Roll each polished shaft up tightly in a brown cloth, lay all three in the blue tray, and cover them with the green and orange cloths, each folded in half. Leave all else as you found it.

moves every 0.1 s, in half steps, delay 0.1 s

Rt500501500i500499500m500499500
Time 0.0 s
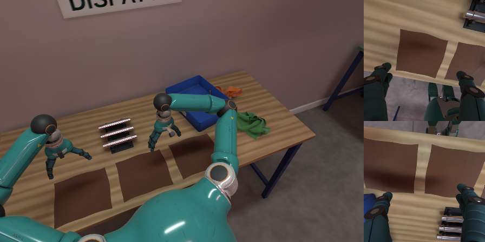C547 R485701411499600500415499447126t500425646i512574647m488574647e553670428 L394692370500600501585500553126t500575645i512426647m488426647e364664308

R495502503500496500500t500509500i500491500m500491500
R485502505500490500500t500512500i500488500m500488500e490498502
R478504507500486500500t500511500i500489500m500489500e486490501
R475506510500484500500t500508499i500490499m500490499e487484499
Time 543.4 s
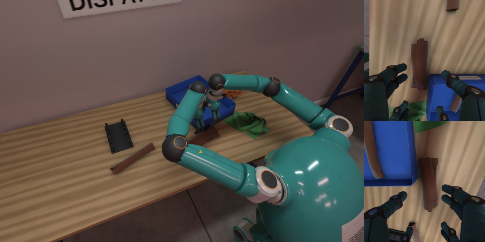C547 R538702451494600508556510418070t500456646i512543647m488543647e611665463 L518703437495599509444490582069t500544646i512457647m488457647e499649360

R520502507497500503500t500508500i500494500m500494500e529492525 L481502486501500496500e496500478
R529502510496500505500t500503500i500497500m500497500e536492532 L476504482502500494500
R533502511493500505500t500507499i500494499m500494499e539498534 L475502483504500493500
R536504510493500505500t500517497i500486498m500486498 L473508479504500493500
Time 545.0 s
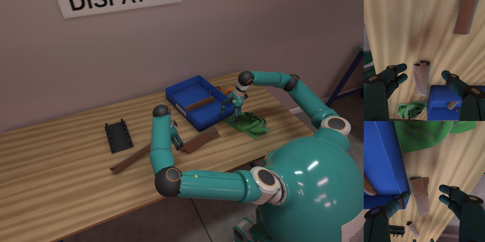C547 R566711461475596489555505417059t500461646i512537646m488538646e649678488 L493715419521596519443496582069t500544646i512457647m488457647e494659333

R522528514491498508500 L475530480506500487500
R521532513491498508500 L476532482506500487500
R521534513492500509500 L479534484506500487500
R519536512492500509500 L481536486506502490500
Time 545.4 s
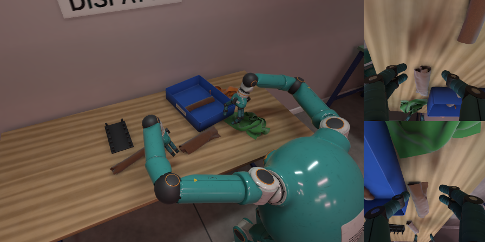C547 R570717464469593483556503417059t500461646i512537646m488538646e658684490 L489721415530592524442498582069t500544646i512457647m488457647e494662330

R518536510492498506500 L482536484506502490500
R513536509492498506500 L483534485506500490500
R512536508493500508500 L486534488504500490500
R512534508493500508500 L487532491505500491500
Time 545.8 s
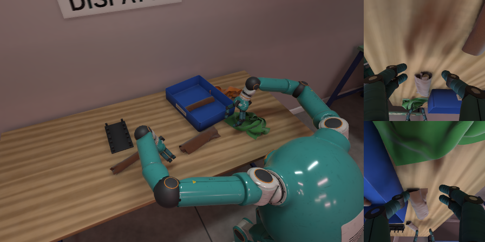C547 R573725466464591477556502417059t500461646i512537646m488538646e666691490 L485729412538589527443499582069t500544646i512457647m488457647e494664328

R510532506493500505500 L488532492505500491500e499506502
R509530505493500505500 L491528492504500493500
R506526502496500505500 L494524495502500494500
R504516501 L497516497
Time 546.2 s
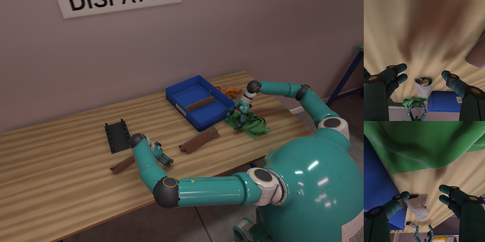C547 R575732467461588473556500417059t500461646i512537646m488538646e671695489 L483735410543585530443500582069t500544646i512457647m488457647e493666329

L498504499
hold
hold
R496488499501498498500t500496500i500504500m500504500 L503492503499500502500t500504500i500496500m500496500
